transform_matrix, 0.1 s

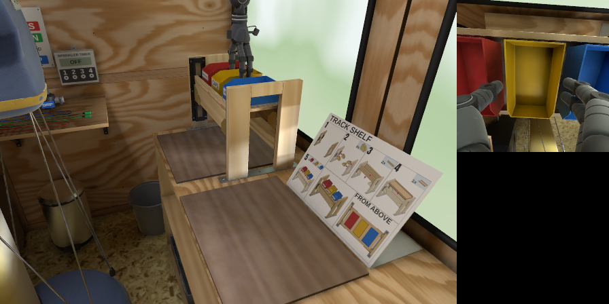R 867 1 348, 0 0 -100, -18 -98 0, 116, tips 0 -70 176, 15 68 178, -15 68 178. Base. Camera 173 -1077 661, 45 75 -48, 86 -51 0
matrix: 0.984 -0.176 -0.002 0.867 -0.176 -0.984 0.004 0.001 -0.003 -0.003 -1.000 0.348; gripper: 0.116; thumb: 0.000 -0.070 0.176; index: 0.015 0.068 0.178; middle: -0.015 0.068 0.178
base: 0.000 0.000 0.000

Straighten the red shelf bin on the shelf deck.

matrix: 0.984 -0.176 -0.005 0.865 -0.176 -0.984 0.003 0.000 -0.005 -0.002 -1.000 0.383
